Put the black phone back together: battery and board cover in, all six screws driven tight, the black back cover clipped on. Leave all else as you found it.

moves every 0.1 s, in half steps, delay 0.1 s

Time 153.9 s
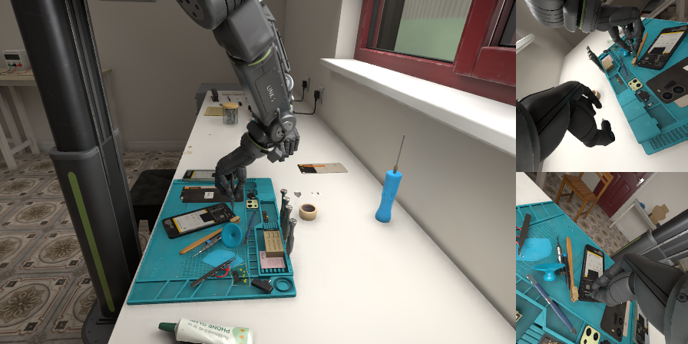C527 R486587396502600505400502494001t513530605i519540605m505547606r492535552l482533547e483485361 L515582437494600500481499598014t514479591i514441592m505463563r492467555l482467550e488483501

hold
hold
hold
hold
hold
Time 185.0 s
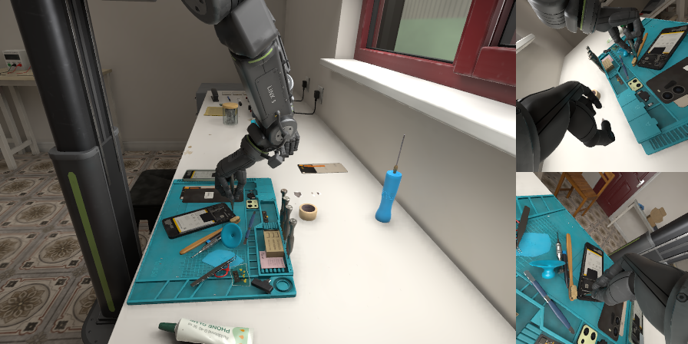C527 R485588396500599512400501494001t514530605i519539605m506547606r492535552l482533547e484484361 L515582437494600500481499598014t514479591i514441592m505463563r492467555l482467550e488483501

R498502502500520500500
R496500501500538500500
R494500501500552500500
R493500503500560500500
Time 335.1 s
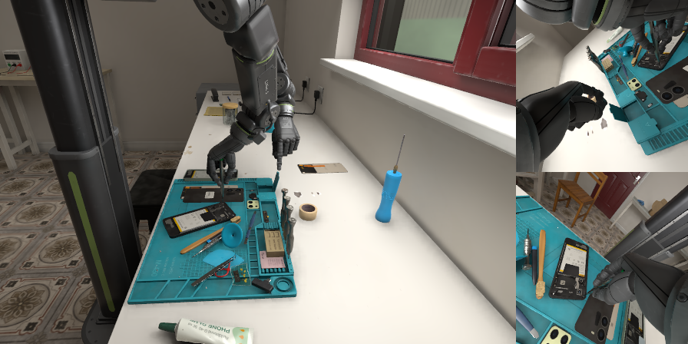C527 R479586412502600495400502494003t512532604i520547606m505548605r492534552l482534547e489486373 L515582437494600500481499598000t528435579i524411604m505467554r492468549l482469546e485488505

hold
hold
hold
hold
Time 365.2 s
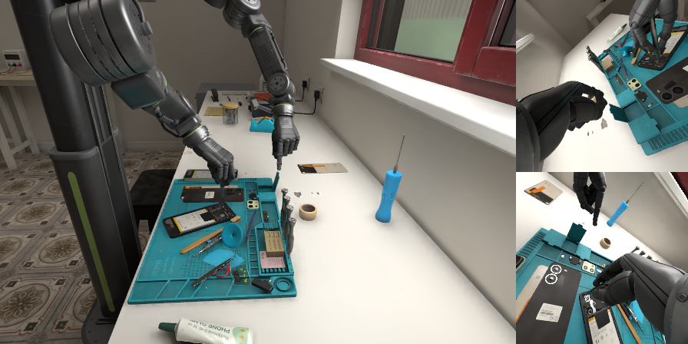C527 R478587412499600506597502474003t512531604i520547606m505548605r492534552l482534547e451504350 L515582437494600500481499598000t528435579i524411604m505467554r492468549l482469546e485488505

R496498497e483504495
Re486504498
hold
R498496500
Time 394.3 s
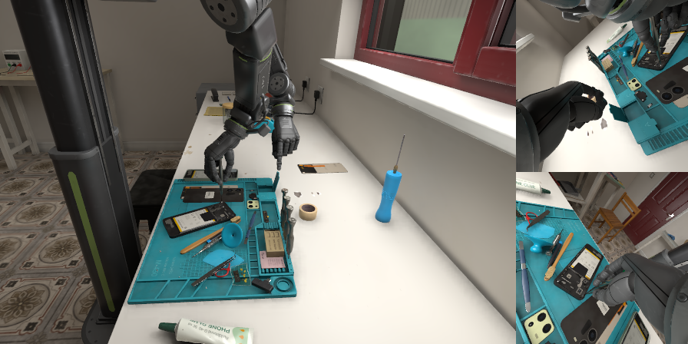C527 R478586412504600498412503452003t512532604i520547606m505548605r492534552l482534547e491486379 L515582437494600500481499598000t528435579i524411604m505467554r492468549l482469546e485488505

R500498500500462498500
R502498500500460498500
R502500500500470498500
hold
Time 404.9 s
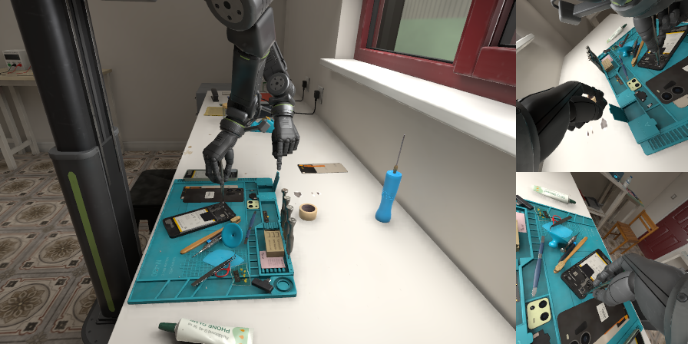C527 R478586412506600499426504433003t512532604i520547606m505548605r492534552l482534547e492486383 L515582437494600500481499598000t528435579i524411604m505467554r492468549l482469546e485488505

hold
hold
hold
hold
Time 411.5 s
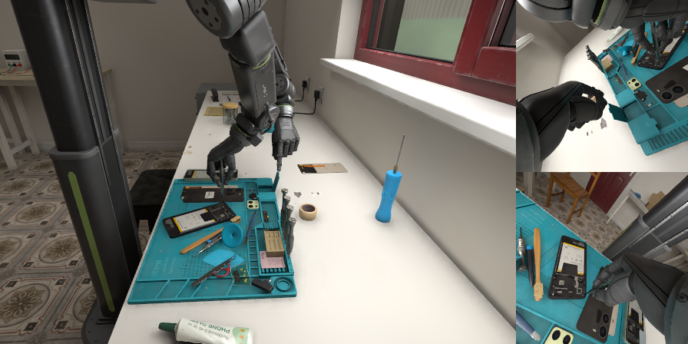C527 R479587412503600495400504508003t512532604i520547606m505547605r492534552l482534547e486488368 L515583437494600500481499598000t528435579i524411604m505467554r492468549l482469546e485488505

R498500500500552500500
R498500500500554500500
R498500500500554500500
R498500500500554500500
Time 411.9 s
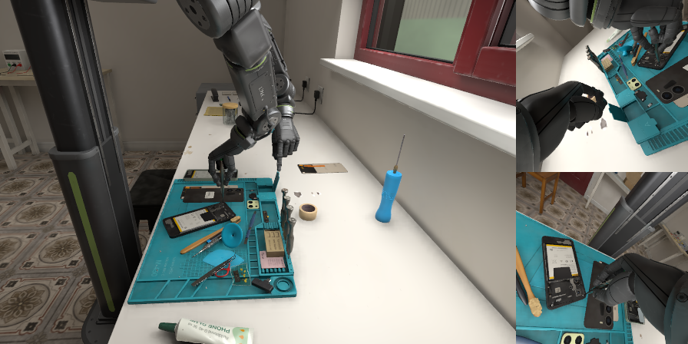C527 R479587412502600494407504536003t512532604i520547606m505547605r492534552l482534547e483488362 L515583437494600500481499598000t528435579i524411604m505467554r492468549l482469546e485488505

R498500500500552500500
R498502500500552500500e481498469
R498500500500552498500
R500500500500554498500
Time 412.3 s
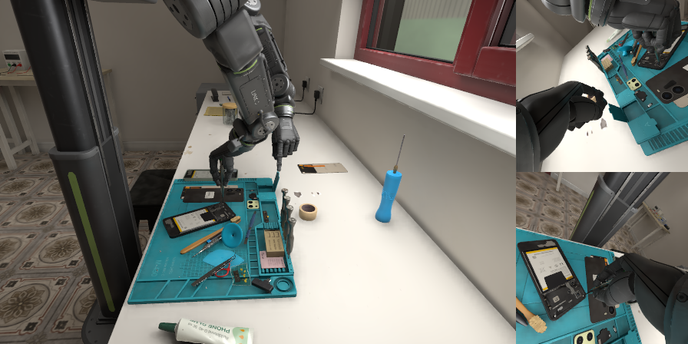C527 R479587412500600494421504561003t512532604i520547606m505547605r492534552l482534547e480487357 L515583437494600500481499598000t528435579i524411604m505467554r492468549l482469546e485488505

R498500500500554500500
R498500500500554500500
R498500500500552500500
R498500500500552500500e482494475
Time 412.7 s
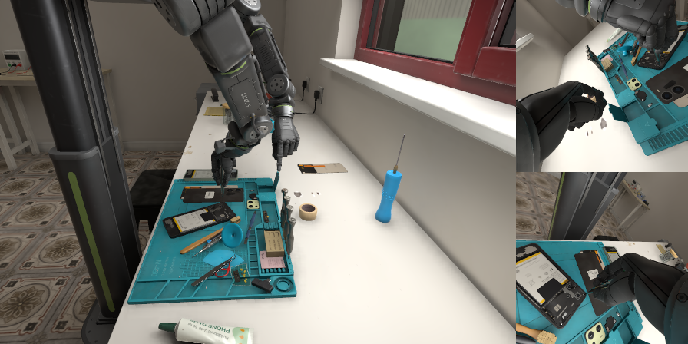C527 R479587412498600494443504582003t512532604i520547606m505547605r492534552l482534547e476487352 L515583437494600500481499598000t528435579i524411604m505467554r492468549l482469546e485488505

R498502500500552500500
R496500501500546500500
R498500502500538498500
R498500502500528498500
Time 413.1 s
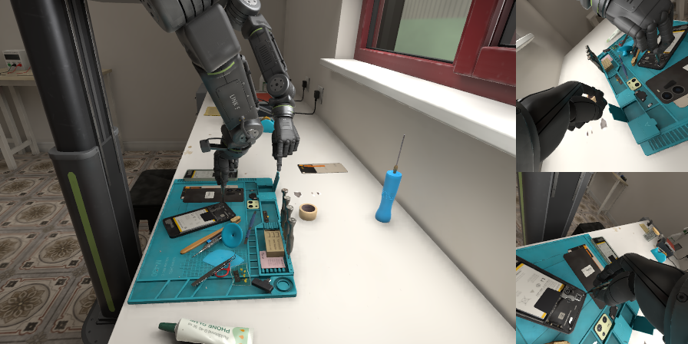C527 R479587411497600494467504594003t512532604i520547606m505547605r492534552l482534547e474486348 L515583437494600500481499598000t528435579i524411604m505467554r492468549l482469546e485488505

R498500502500520500500
R498500502502512500500
R496500501
hold
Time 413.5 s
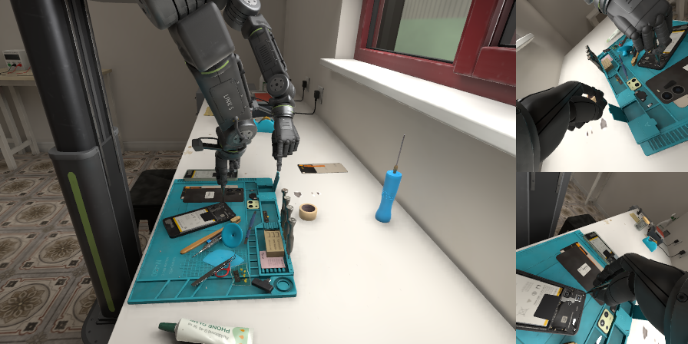C527 R479587411496600495478504597003t512532604i520547606m505547605r492534552l482534547e473486347 L515583437494600500481499598000t528435579i524411604m505467554r492468549l482469546e485488505

hold
hold
hold
hold
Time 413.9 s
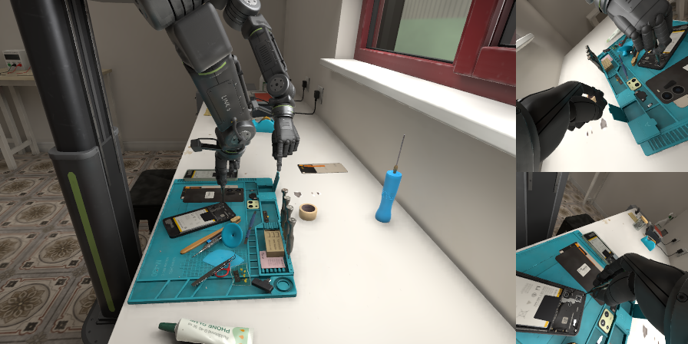C527 R479587411496600496478503598003t512532604i520547606m505547605r492534552l482534547e472486347 L515583437494600500481499598000t528435579i524411604m505467554r492468549l482469546e485488505

R498500502498504500500
R498500502498508500500
R498500502500516500500
R498500502500524500500
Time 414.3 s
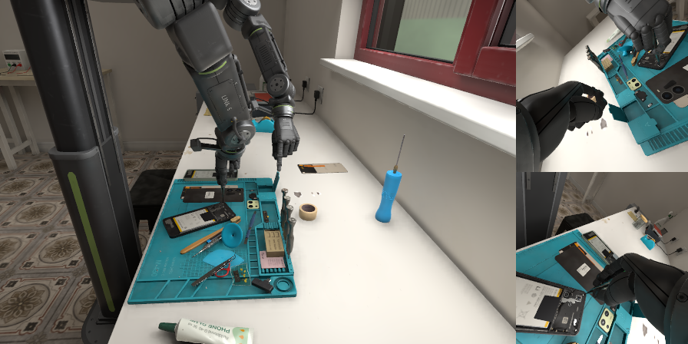C527 R479587411496600495481504598003t512532604i520547606m505547605r492534552l482534547e472485347 L515583437494600500481499598000t528435579i524411604m505467554r492468549l482469546e485488505

R498500502500534500500
R496500501500544500500e486500488
R495500503500548500500
R495500503500552500500
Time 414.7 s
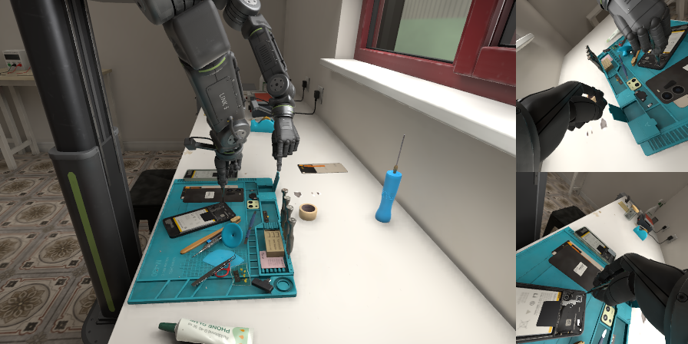C527 R479587411495600496500504600003t512532604i520547606m505547605r492534552l482534547e470485345 L515583437494600500481499598000t528435579i524411604m505467554r492468549l482469546e485488505

R496500501500552500500
R496500499500554498500
R498500498498554498500
R500500498498554498500
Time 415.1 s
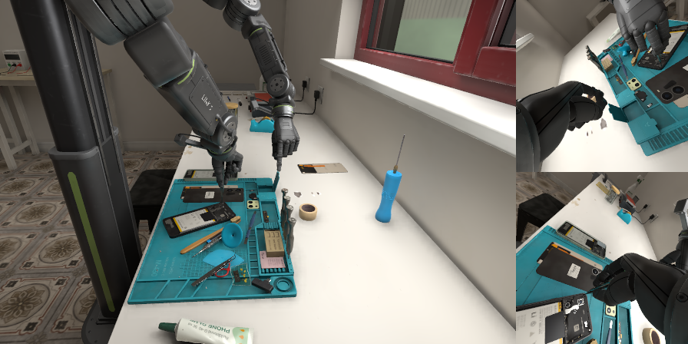C527 R478587412494600498528503596003t512532604i520547606m505548605r492534552l482534547e454493340 L515583437494600500481499598000t528435579i524411604m505467554r492468549l482469546e485488505

R500500498498554498500
R500500498498554498500
R498500498498554498500
R498500498498554498500
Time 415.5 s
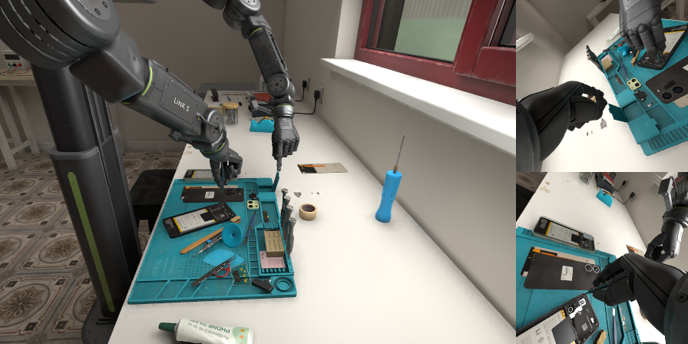C527 R478587412493600500554504584003t512532604i520547606m505548605r492534552l482534547e439499340 L515583437494600500481499598000t528435579i524411604m505467554r492468549l482469546e485489505

R498500498498554498500
R498500500498554498500
R498500500498554498500
R498500498498554500500
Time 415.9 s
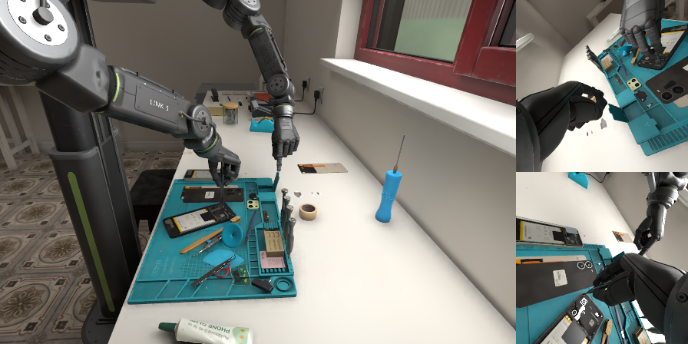C527 R478587412494600501576504564003t512532604i520547606m505548605r492534552l482534547e426504344 L515583437494600500481499598000t528435579i524411604m505467554r492468549l482469546e485489505

R498500498500554500500
R498500498500554500500
R496500499498554498500
R496500499498554498500
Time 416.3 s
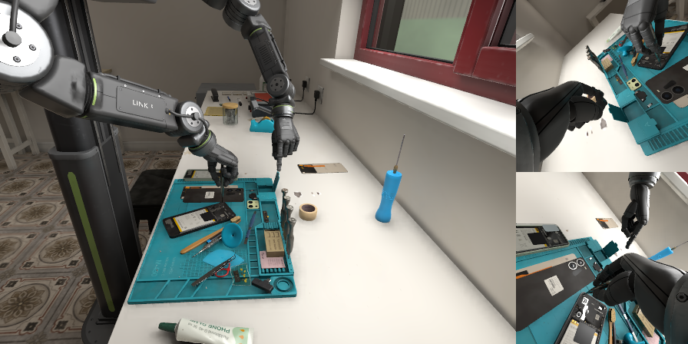C527 R478587411494600503592504539003t512532604i520547606m505548605r492534552l482534547e414509351 L515583437494600500481499598000t528435579i524411604m505467554r492468549l482469546e485489505

R496500501498554500500
R498500502498554500500
R498500502498552500500
R498500502498552500500
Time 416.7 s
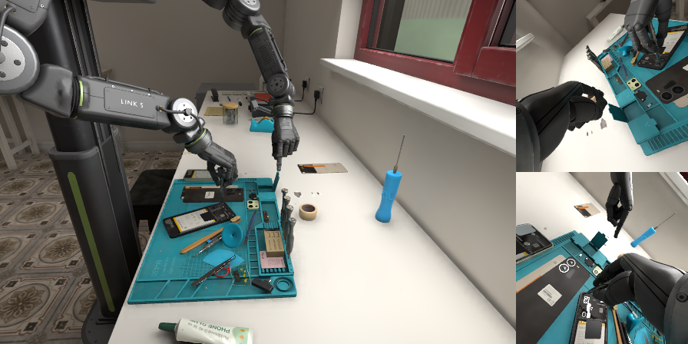C527 R478587412495600505599504511003t512532604i520547606m505548605r492534552l482534547e404513362 L515583437494600500481499598000t528435579i524411604m505467554r492468549l482469546e485489505

R496500501498552500500e458518574
R496500501498554500500
R498500502498554500500
R498500502500554500500
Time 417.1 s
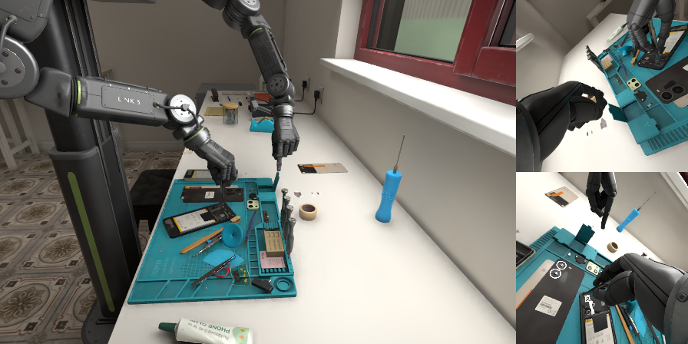C527 R478587412497600505598504482003t512532604i520547606m505548605r492534552l482534547e398516374 L515583437494600500481499598000t528435579i524411604m505467554r492468549l482469546e485489505

R498500502500552500500e491512559
R498500502498550500500e507512535
R498500502498546500500e518512515
R498500502498538500500e521510507
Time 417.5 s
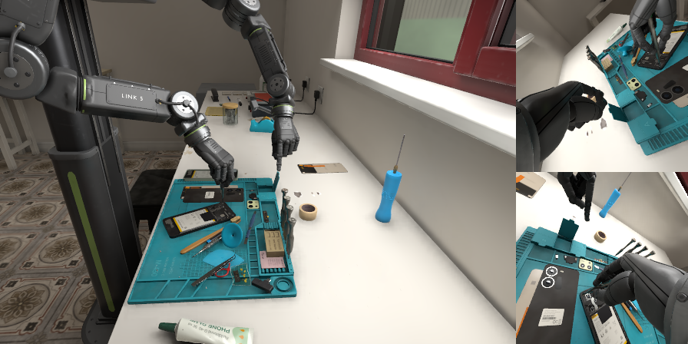C527 R478587412498600506589504454003t512532604i520547606m505548605r492534552l482534547e397518382 L515583437495600500481499598000t528435579i524411604m505467554r492468549l482469546e485489505

R498500502500528500500
R498498500500520500500
hold
hold
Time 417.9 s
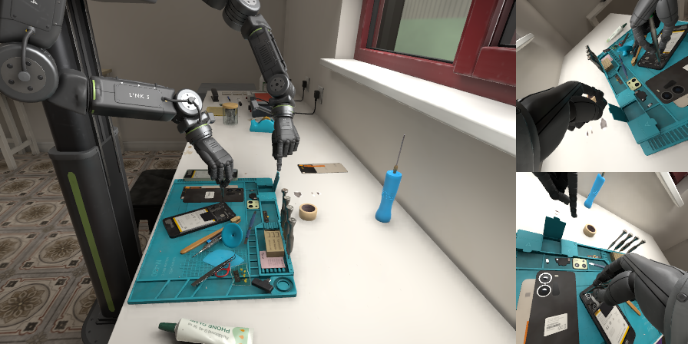C527 R478587412499600506580504440003t512532604i520547606m505548605r492534552l482534547e399518383 L515583437494600500481499598000t528435579i524411604m505467554r492468549l482469546e485489505

R500500502
hold
hold
hold
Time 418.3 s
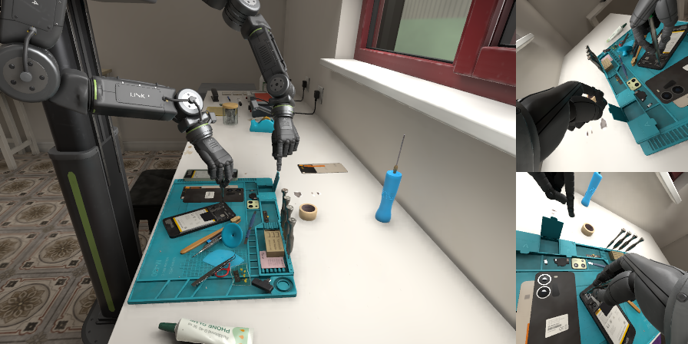C527 R478587412499600506579504439003t512532604i520547606m505548605r492534552l482534547e399519384 L515583437494600500481499598000t528435579i524411604m505467554r492468549l482469546e485489505

hold
hold
hold
hold
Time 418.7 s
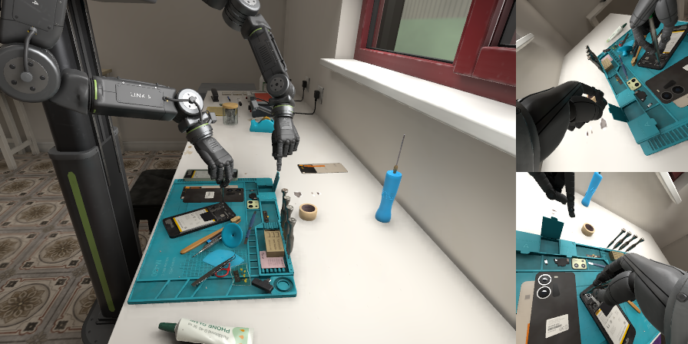C527 R478587412499600506579504439003t512532604i520547606m505548605r492534552l482534547e399519384 L515583437494600500481499598000t528435579i524411604m505467554r492468549l482469546e485489505

hold
hold
hold
hold
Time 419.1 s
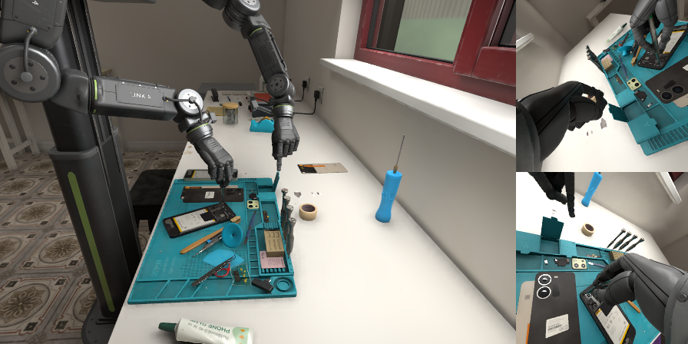C527 R478587412499600506579504439003t512532604i520547606m505548605r492534552l482534547e399519384 L515583437494600500481499598000t528435579i524411604m505467554r492468549l482469546e485489505

hold
hold
hold
hold
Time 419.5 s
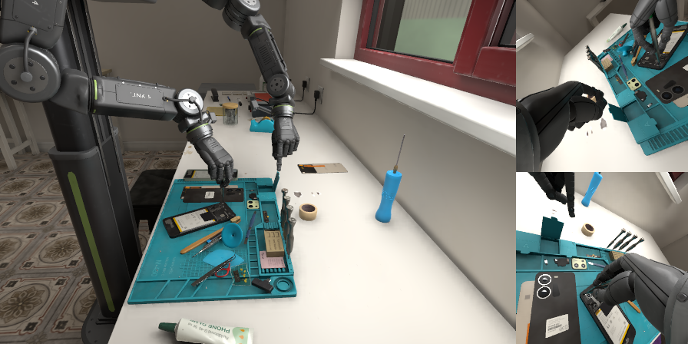C527 R478587412499600506580504439003t512532604i520547606m505548605r492534552l482534547e399519384 L515583437494600500481499598000t528435579i524411604m505467554r492468549l482469546e485489505

hold
hold
hold
hold
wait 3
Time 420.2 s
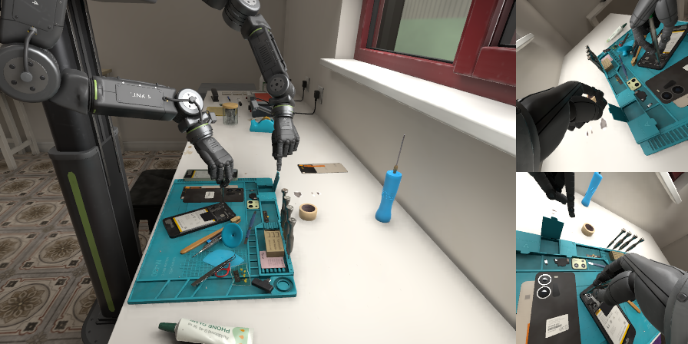C527 R478587412499600506580504439003t512532604i520547606m505548605r492534552l482534547e399519384 L515583437494600500481499598000t528435579i524411604m505467554r492468549l482469546e485489505

hold
hold
hold
hold
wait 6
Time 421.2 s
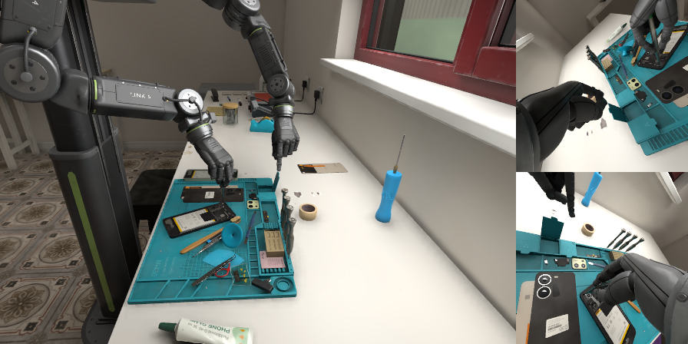C527 R478587412499600506580504439003t512532604i520547606m505548605r492534552l482534547e399519384 L515583437494600500481499598000t528435579i524411604m505467554r492468549l482469546e485489505

hold
hold
hold
hold
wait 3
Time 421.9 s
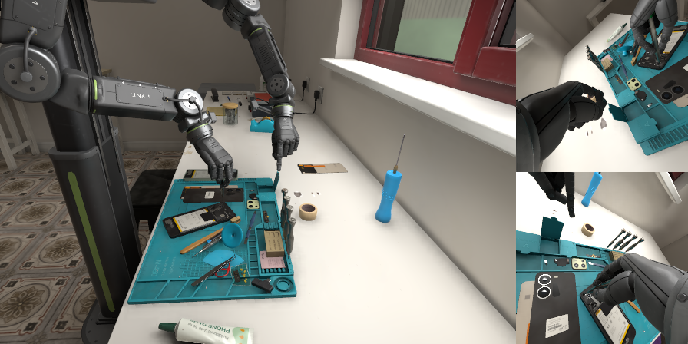C527 R478587412499600506580504439003t512532604i520547606m505548605r492534552l482534547e399519384 L515583437494600500481499598000t528435579i524411604m505467554r492468549l482469546e485489505

hold
hold
hold
hold
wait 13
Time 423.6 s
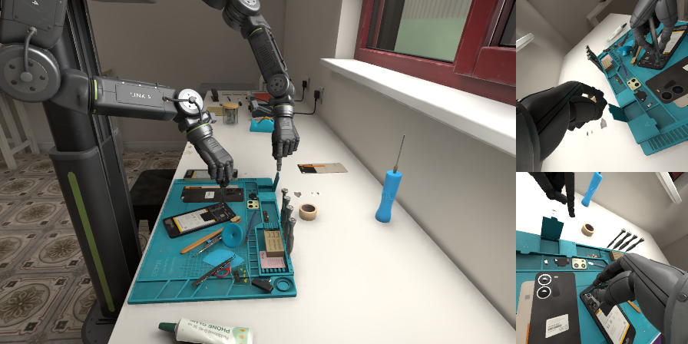C527 R478587412499600506579504439003t512532604i520547606m505548605r492534552l482534547e399519384 L515583437494600500481499598000t528435579i524411604m505467554r492468549l482469546e485489505

hold
hold
hold
hold
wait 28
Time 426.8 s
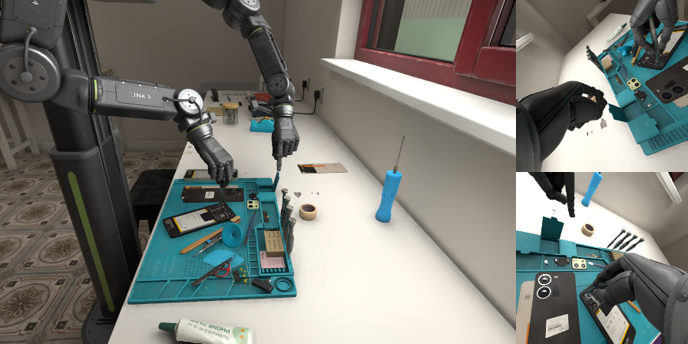C527 R478587412499600506580504439003t512532604i520547606m505548605r492534552l482534547e399519384 L515583437494600500481499598000t528435579i524411604m505467554r492468549l482469546e485489505

hold
hold
hold
hold
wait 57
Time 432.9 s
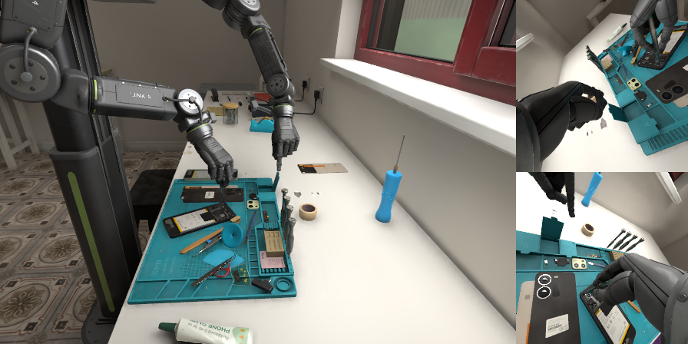C527 R478587412499600506580504439003t512532604i520547606m505548605r492534552l482534547e399519384 L515583437494600500481499598000t528435579i524411604m505467554r492468549l482469546e485489505

hold
hold
hold
hold
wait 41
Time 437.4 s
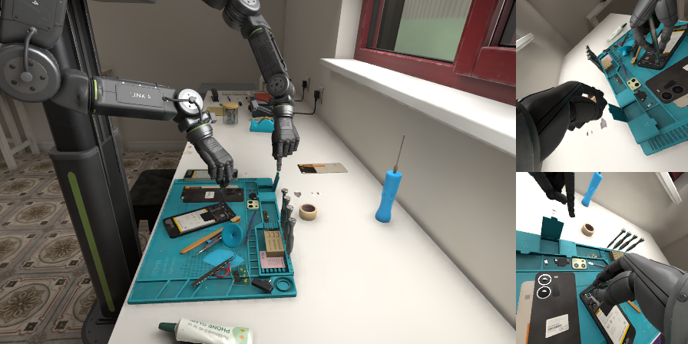C527 R478587412499600506580504439003t512532604i520547606m505548605r492534552l482534547e399519384 L515583437494600500481499598000t528435579i524411604m505467554r492468549l482469546e485489505

hold
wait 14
R498498500
R498496500
R498494500
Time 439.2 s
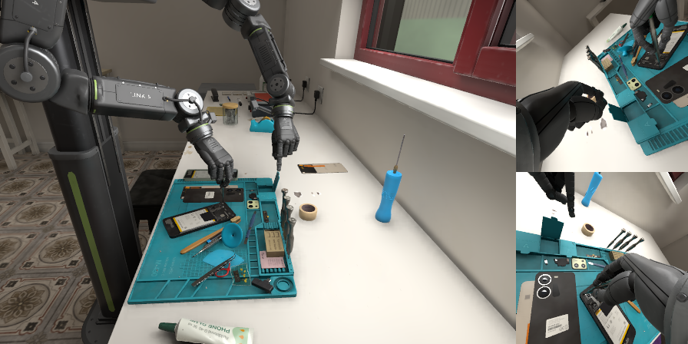C527 R478587412499600506580504440003t512532604i520547606m505548605r492534552l482534547e399518384 L515583437494600500481499598000t528435579i524411604m505467554r492468549l482469546e485489505

hold
R498496498
R498496498
R498494500
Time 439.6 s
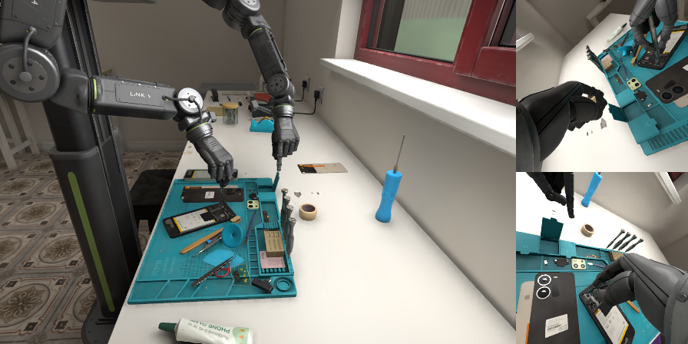C527 R478587412499600506580504440003t512532604i520547606m505548605r492534552l482534547e398518383 L515583437494600500481499598000t528435579i524411604m505467554r492468549l482469546e485489505

R498494502
R498494502
R498494502
R500494502
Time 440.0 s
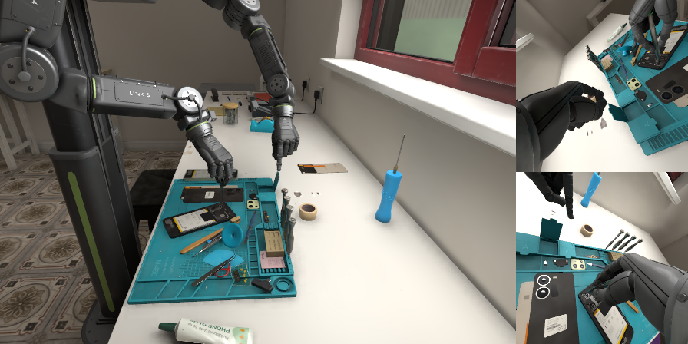C527 R478586412499600506579504439003t512532604i520547606m505548605r492534552l482534547e398518383 L515583437494600500481499598000t528435579i524411604m505467554r492468549l482469546e485489505

hold
hold
R498498502
hold
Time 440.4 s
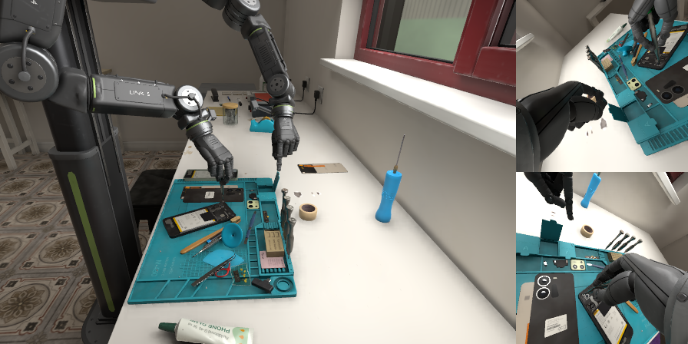C527 R478585412499600506579504439003t512532604i520547606m505548605r492534552l482534547e398518383 L515583437494600500481499598000t528435579i524411604m505467554r492468549l482469546e485489505

hold
hold
hold
hold
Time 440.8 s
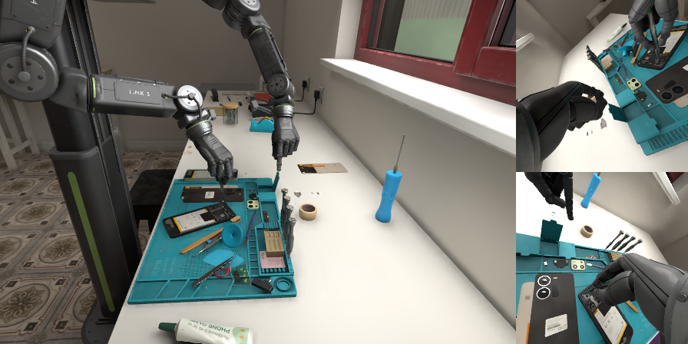C527 R478585412499600506579504439003t512532604i520547606m505548605r492534552l482534547e398518383 L515583437494600500481499598000t528435579i524411604m505467554r492468549l482469546e485489505

R498498500500486498500
R498498500500470498500
R498500500500448500500e517488428
R498500498500434500500
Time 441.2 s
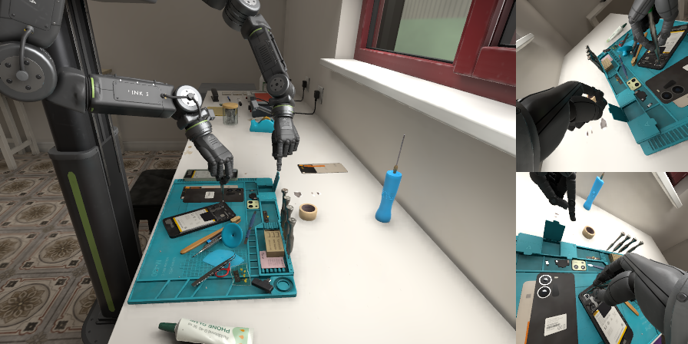C527 R478585412499600506585504447003t512532604i520547606m505548605r492534552l482534547e399517379 L515583437494600500481499598000t528435579i524411604m505467554r492468549l482469546e485489505

R500500498500418500500
R500498498500410500500
R498498498500408500500
R498498498500414500500e577460395
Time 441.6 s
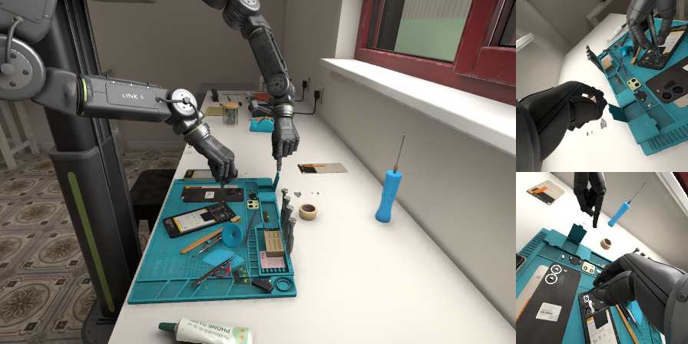C527 R478585412497600504599504488003t512532604i520547606m505548605r492534552l482534547e406513361 L515583437495600500481499598000t528435579i524411604m505467554r492468549l482469546e485489505

R498498500502426500500
R498500500502442500500
R498500500502462500500
hold
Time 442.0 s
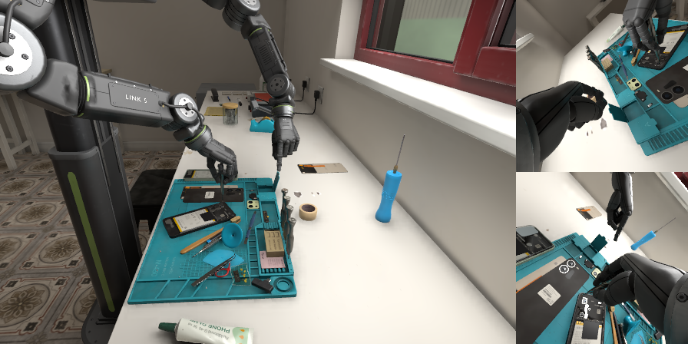C527 R478586412495600503596504528003t512532604i520547606m505548605r492534552l482534547e416508350 L515583437494600500481499598000t528435579i524411604m505467554r492468549l482469546e485489505

hold
hold
hold
hold
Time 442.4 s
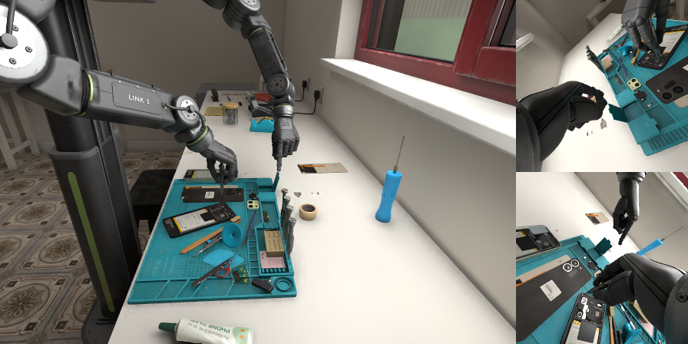C527 R478586411495600503594504533003t512532604i520547606m505548605r492534552l482534547e417507349 L515583437495600500481499598000t528435579i524411604m505467554r492468549l482469546e485489505

hold
R498498500500484500500
R498498502500466500500
R500498502500444500500
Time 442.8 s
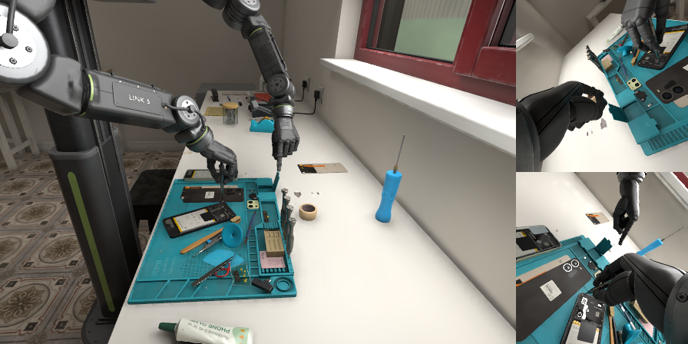C527 R478585412495600503593503537003t512532604i520547606m505548605r492534552l482534547e419506347 L515583437494600500481499598000t528435579i524411604m505467554r492468549l482469546e485489505

R500500502500428500500
R500498500500416500500
R500498498500414500500
R501498496500422500500
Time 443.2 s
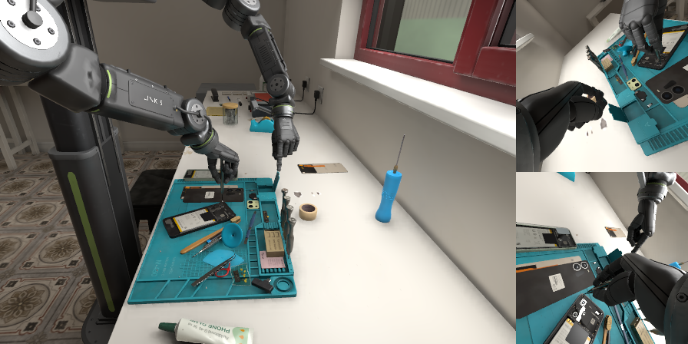C527 R478586412495600501572503570003t512532604i520547606m505548605r492534552l482534547e435500340 L515583437495600500481499598000t528435579i524411604m505467554r492468549l482469546e485489505

R499498496500436500500
R499498496500460502500
R498498498500478502500
hold
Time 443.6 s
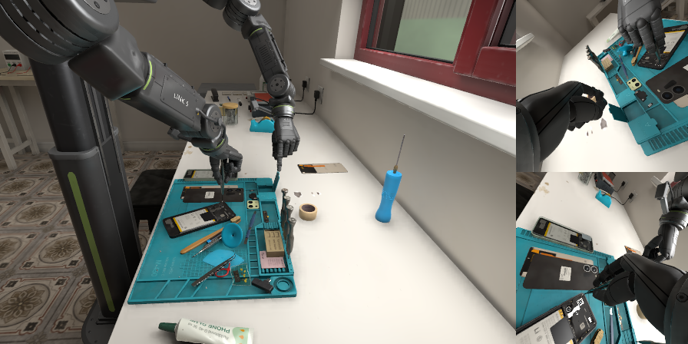C527 R478586411495600499545504589003t512532604i520547606m505548605r492534552l482534547e448494338 L515583437494600500481499598000t528435579i524411604m505467554r492468549l482469546e485488505

R498498502
R498498502500500500500
hold
hold
